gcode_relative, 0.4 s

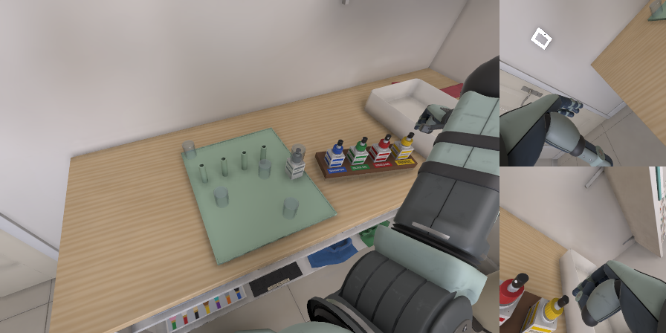R 308 -771 152, 30 -18 -94, 65 -68 33, 0, tips 18 37 67, 15 39 104, 5 37 63, -8 33 56. L 457 324 204, 0 0 -100, -100 0 0, 81, tips 13 10 103, 18 -89 104, 3 -89 105, -11 -90 102. Base. Head -33 48. Camera 119 -46 599, 56 -36 -75, -54 -84 0

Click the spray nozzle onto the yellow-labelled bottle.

T1 G91 G1 X-1.1 Y0.9 Z3.0
T2 G91 G1 X0.0 Y0.2 Z0.0
